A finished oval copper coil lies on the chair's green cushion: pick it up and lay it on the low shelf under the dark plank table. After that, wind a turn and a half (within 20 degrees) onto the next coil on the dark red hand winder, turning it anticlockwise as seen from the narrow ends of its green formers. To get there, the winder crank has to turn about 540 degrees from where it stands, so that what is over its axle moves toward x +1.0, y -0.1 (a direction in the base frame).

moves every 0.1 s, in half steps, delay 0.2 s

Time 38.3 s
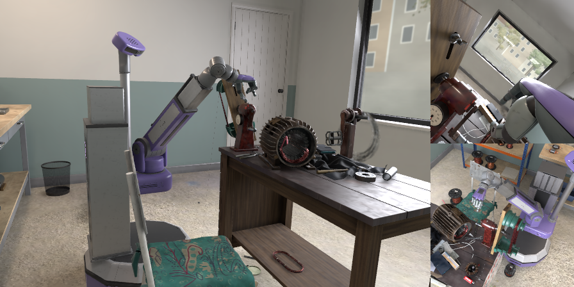C511 R543512632540589522577454545022t515519622i515576623m506536587r491532578l482532570e489498616

hold
hold
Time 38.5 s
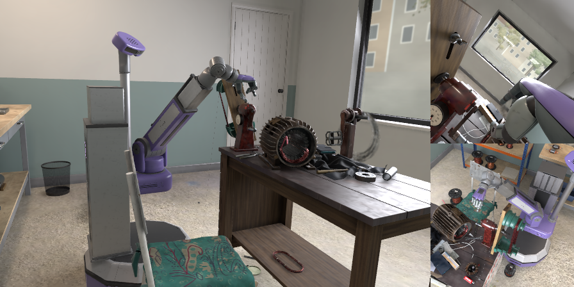C511 R543512632540589522577454545022t515519622i515576623m506536587r491532578l482532570e489498616

hold
hold
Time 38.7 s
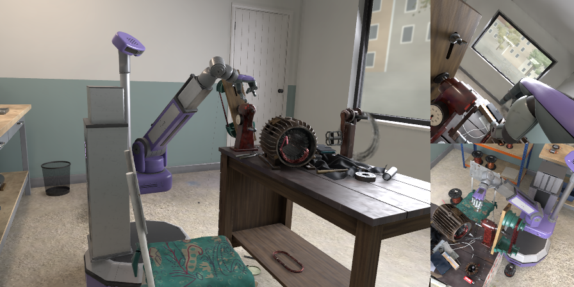C511 R543512632540589522577454545022t515519622i515576623m506536587r491532578l482532570e489498616

hold
hold
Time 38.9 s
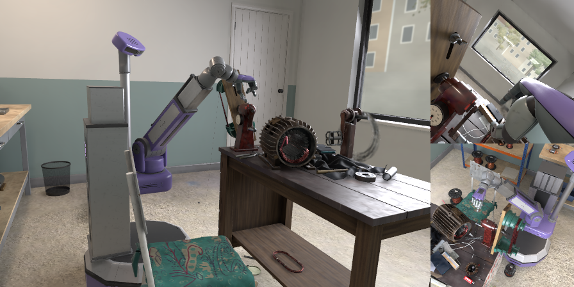C511 R543512632540589522577454545022t515519622i515576623m506536587r491532578l482532570e489498616

done
